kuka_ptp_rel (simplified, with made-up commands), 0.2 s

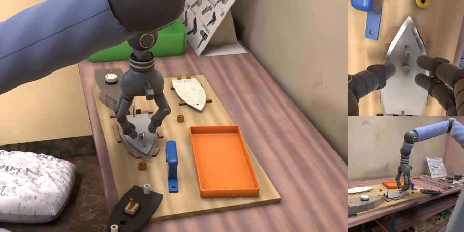R joints 128 34 -121 128 -65 19 8, 595 -141 73, 0 1 -100, -99 14 0, 30, tips 0 -27 176, 15 25 178, -15 25 178. Torso joints 547. Base. Camera 220 -1218 830, 34 78 -53, 93 -38 3

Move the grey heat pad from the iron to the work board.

PTP_REL {A1 -1.05, A2 -0.05, A3 -0.26, A4 0.12, A5 0.26, A6 -1.25, A7 0.09}
GRIP(30.4)
